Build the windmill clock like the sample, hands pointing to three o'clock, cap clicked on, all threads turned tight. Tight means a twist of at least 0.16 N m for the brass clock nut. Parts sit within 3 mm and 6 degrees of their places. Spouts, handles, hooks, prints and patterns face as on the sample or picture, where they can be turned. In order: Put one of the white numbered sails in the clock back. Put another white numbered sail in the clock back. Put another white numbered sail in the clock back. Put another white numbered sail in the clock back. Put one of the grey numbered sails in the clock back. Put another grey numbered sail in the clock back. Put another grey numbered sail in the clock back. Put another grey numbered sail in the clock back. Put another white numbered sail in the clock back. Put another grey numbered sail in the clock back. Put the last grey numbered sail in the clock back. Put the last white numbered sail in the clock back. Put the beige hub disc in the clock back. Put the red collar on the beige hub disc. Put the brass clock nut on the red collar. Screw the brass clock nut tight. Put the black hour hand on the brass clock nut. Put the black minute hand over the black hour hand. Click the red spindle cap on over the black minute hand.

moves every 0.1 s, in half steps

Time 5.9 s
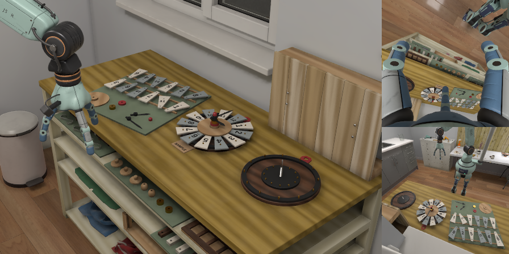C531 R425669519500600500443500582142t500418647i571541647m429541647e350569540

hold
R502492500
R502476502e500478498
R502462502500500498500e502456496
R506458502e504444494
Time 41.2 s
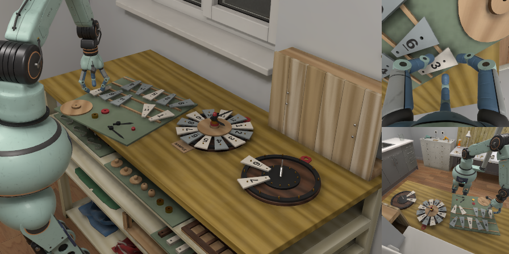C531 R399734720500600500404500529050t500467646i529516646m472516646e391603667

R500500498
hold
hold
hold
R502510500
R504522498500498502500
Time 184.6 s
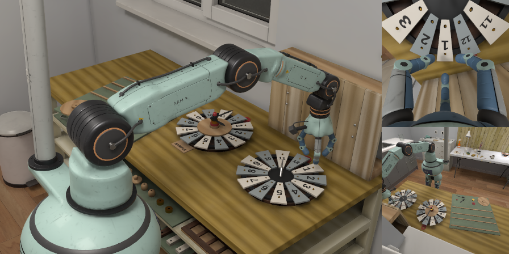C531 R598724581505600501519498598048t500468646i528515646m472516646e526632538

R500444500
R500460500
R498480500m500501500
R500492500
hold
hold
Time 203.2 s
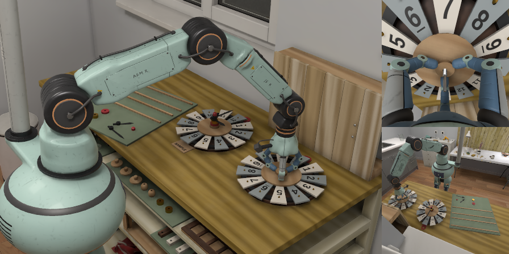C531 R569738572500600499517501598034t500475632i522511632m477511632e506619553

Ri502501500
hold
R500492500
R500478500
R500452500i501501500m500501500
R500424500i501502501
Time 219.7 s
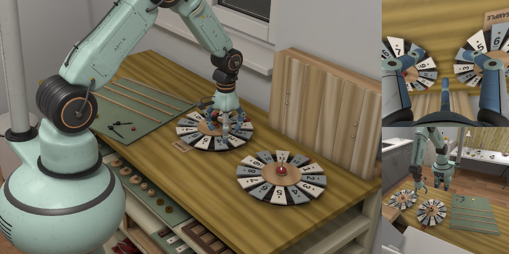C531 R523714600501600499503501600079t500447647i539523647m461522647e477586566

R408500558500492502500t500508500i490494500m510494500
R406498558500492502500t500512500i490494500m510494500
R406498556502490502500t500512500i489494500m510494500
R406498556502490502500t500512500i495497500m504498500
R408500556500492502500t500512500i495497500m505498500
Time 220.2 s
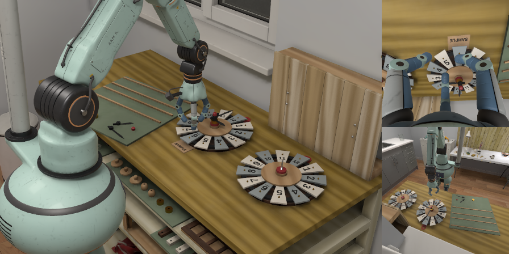C531 R498714616500600499495501600047t500463647i525514647m475514647e465582575

R408500556500492500500i499499500m501500500
R408498556500492500500t500502499i493496498m507496498
R408498556502492502500t500504500i499499500m501499500
R408500556502490502500t500503500i496498499m504497499
R408500556500490502500t500508498i493496497m507496497
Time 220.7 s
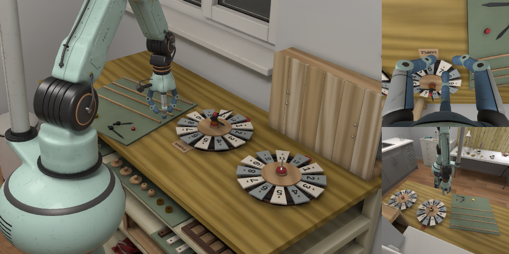C531 R475713630500600499488501599036t500471646i521512646m479512646e452582583

R406498556500492502500t500501500i499500500m501499500
R406498556500492500500t500500501i503502501m497502501
R406498556502492500500
R408500554502492502500
R408498556500492502500
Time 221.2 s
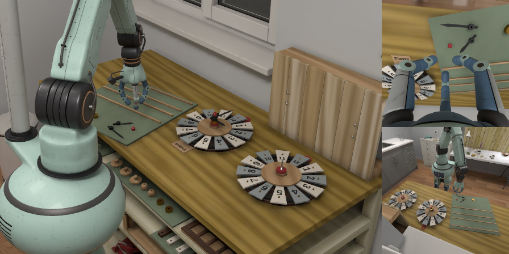C531 R447713647500600499479501598035t500474647i522513646m478513646e438585591

R408498556500490502500
R406500556502490500500
R406500556502492500500
R408500556500492502500
R412506555500492502500
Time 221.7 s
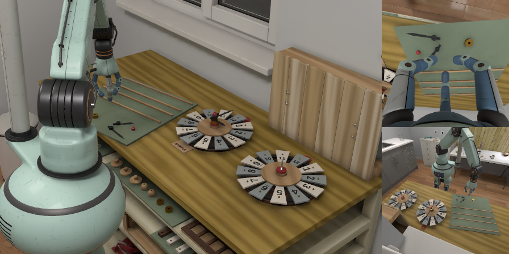C531 R421713663500600499471501596036t500474647i522513646m478513646e425592599

R420528549502492500500
R432556541502494500500
R459580524500496502500
R486588509
R498572502
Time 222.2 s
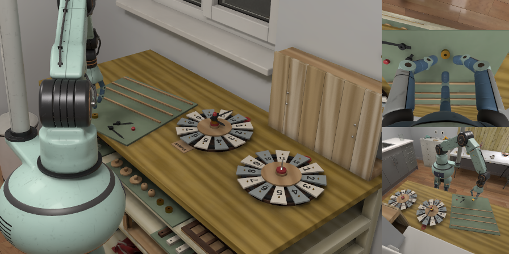C531 R407729672500600498466501594036t500474647i522513646m478513646e416608609

R502546498
R502522500
hold
R500500500
hold
hold
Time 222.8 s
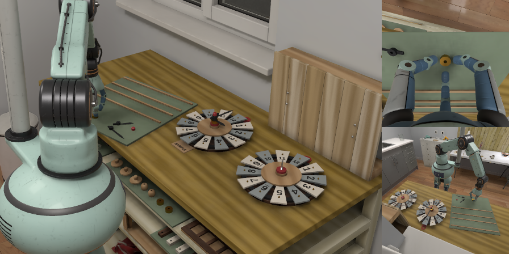C531 R407735672500600499466501594036t500474647i522513646m478513646e416612610

R500508500502500500500
R500516500
R500520498
R500516500
R500512500
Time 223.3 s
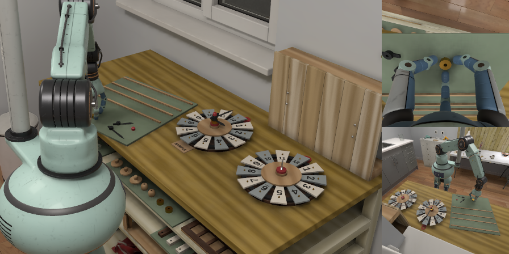C531 R407738672500600500466500594036t500474647i522513646m478513646e416614611

hold
R500502500
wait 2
Rt500506500i496498500m504498500
R502502500
Ri496497500m504498500
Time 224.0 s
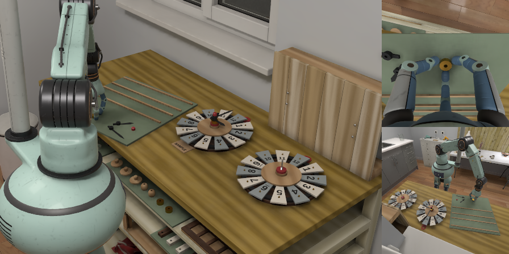C531 R407739672500600500466500594029t500478647i519511647m480512646e416615611

Rt500505500i496497500m504497500
Ri496498500m504497500
Rt500504499i496498499m503498499
Rt500507497i493496496m507496496
Rt500510495i489494494m510494494
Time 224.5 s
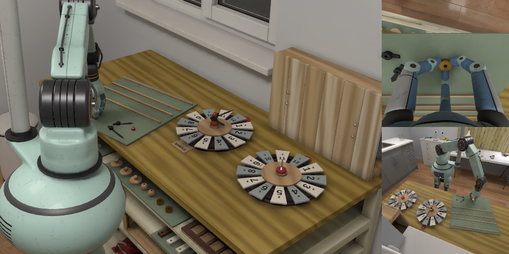C531 R407739672500600500466500594022t500482647i516509646m483510646e416615611

Rt500509496
Ri491495495
Rm509495496
hold
R500492500
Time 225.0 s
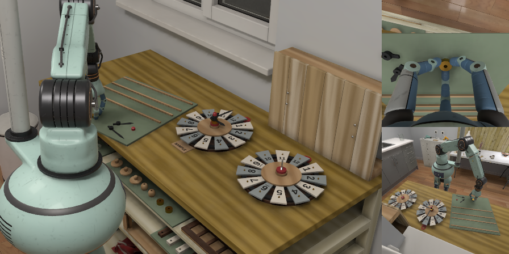C531 R407739672500600500466500594021t500482646i516509646m484510646e416615611

R500478500
R504454498
R512428492500496500500
R535424479500492500500
R562442462500486500500
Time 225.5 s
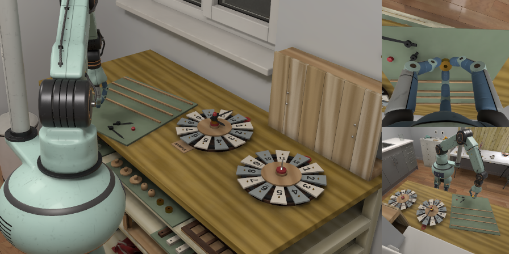C531 R412724668500600501462499593021t500482646i516509645m484510646e419604606

R582466451498482500500
R590484448498480500500
R590494446500480498500
R590496444500478498500
R592496444498478500500
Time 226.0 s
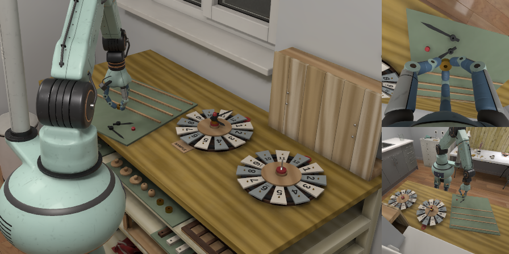C531 R434721655500600501446499584021t500482646i516509645m484510646e432592598

R592496444498480500500
R592496446498480498500
R592496444498478498500
R592494446500478500500
R592494446500480500500
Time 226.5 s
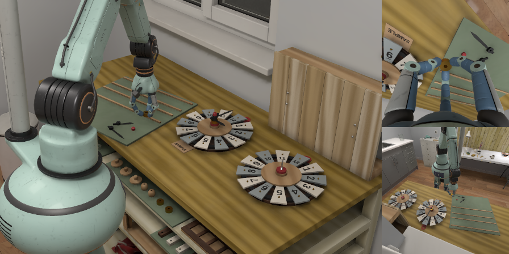C531 R462719638499600500429499571021t500482646i516509645m484510646e446587590

R592496446500480498500
R590496446498480498500
R592496444498478498500
R592496444500478498500
R592496444500480500500
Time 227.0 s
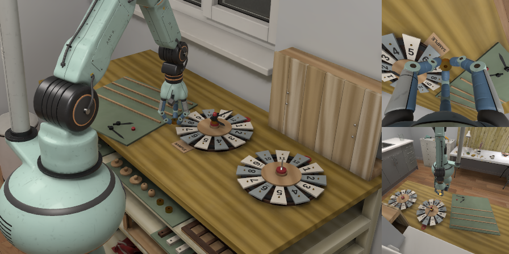C531 R487718622500600501417499555021t500482646i516509645m484510646e460584581

R592494444498480500500
R590496446498478498500
R592496446500478498500
R592496446500480498500
R592494444498480498500
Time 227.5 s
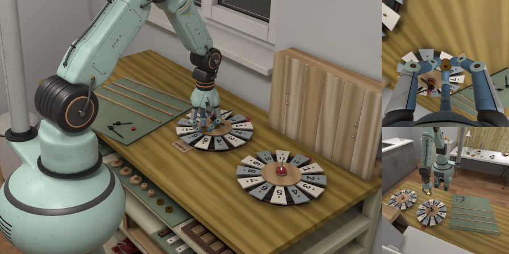C531 R512717607500600500407500538021t500482646i516509645m484510646e472585572

R592494444498478500500
R590496446500478500500
R590496446500480498500
R592496446500480498500
R592496444498478498500
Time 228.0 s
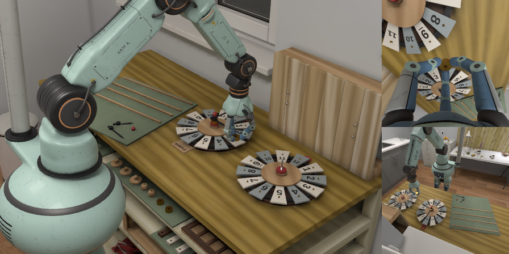C531 R537716592499600500402499518021t500482646i516509645m484510646e484590563

R592496444498478498500
R590496446500480500500
R590496446500480500500
R590498446500480498500
R586504447500480498500
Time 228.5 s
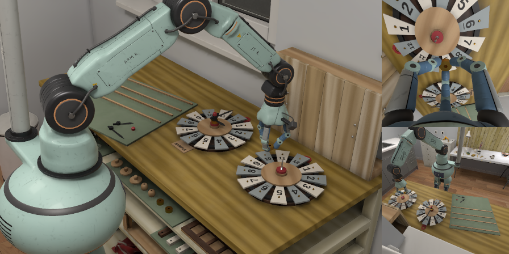C531 R562715577499600500400499499021t500482646i516509645m484510646e496599554

R568514459500484498500
R537524477500492498500
R514522493
hold
R500502500
